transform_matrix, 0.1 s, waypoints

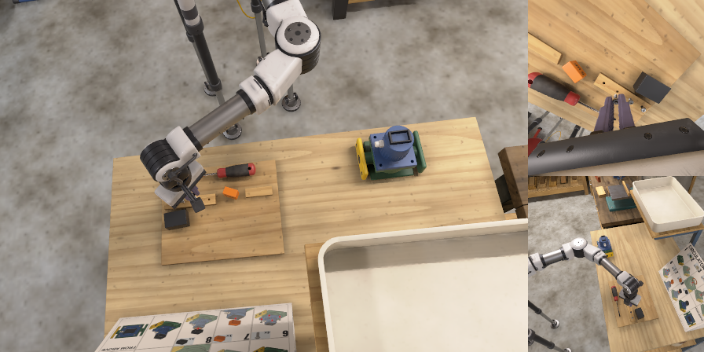R 701 -370 75, 1 0 -100, 44 -90 0, 10. Base. Camera 1072 -254 995, -34 6 -94, 43 90 -9
matrix: 0.899 0.437 0.005 0.701 0.437 -0.899 -0.003 -0.370 0.003 0.005 -1.000 0.075; gripper: 0.010
base: 0.000 0.000 0.000

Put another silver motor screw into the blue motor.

matrix: 0.896 0.444 0.003 0.714 0.444 -0.896 0.000 -0.330 0.003 0.002 -1.000 0.108; gripper: 0.000
